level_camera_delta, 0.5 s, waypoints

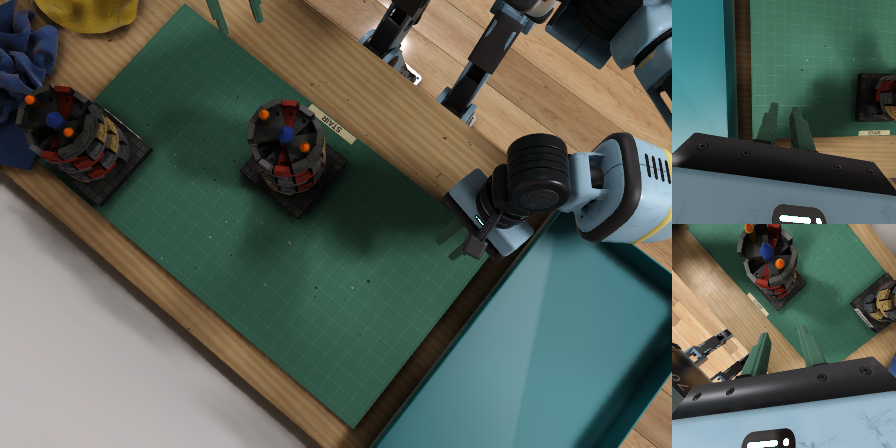R -136 811 433, 12 93 -35, -94 -1 -35, 39. L 160 918 137, -34 90 -27, -63 -1 78, 18. Base. Camera 1080, -1 98 18, 100 1 0

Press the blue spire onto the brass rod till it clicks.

done
